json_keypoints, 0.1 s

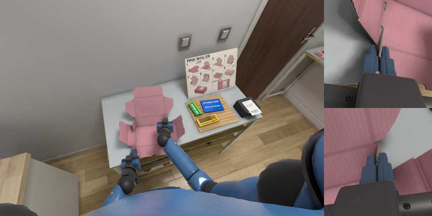R 560 -99 68, 82 -17 -55, -15 -99 9, 6. L 386 113 44, 83 -11 -55, 0 -98 19, 6. Base. Head -8 56. Camera 98 -10 887, 56 -8 -82, -14 -99 0
{"right": {"points": [461.4, -79.0, 133.8, 561.6, -86.5, 67.0, 557.8, -112.2, 69.2]}, "left": {"points": [286.5, 125.8, 110.2, 385.9, 100.4, 46.6, 385.9, 125.9, 41.6]}, "base": [0.0, 0.0, 0.000], "head": [-0.141, 0.970]}

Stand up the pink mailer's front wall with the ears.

{"right": {"points": [488.4, -90.0, 149.0, 572.8, -92.7, 63.1, 571.2, -112.6, 64.5]}, "left": {"points": [288.6, 125.5, 109.3, 388.2, 102.9, 45.6, 388.2, 122.5, 41.7]}, "base": [0.2, -0.1, 0.000]}
